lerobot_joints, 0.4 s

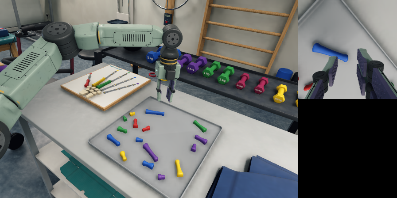R joints -25 111 94 76 69 92 -101, 796 -153 86, 0 0 -100, 75 -66 0, 30. Torso joints 566. Base. Camera 212 -480 511, 68 47 -55, 59 -80 5
{"j1.pos": -24.5, "j2.pos": 110.7, "j3.pos": 93.7, "j4.pos": 76.5, "j5.pos": 68.9, "j6.pos": 91.6, "j7.pos": -100.5, "grip.pos": 25, "t1.pos": 566.2, "forward.pos": 0.0, "left.pos": 0.0, "turn_left.pos": 0.0}

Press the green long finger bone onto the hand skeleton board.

{"j1.pos": -6.7, "j2.pos": 109.1, "j3.pos": 98.1, "j4.pos": 62.4, "j5.pos": 69.3, "j6.pos": 91.8, "j7.pos": -115.1, "grip.pos": 25, "t1.pos": 566.2, "forward.pos": -0.2, "left.pos": -0.1, "turn_left.pos": 0.0}
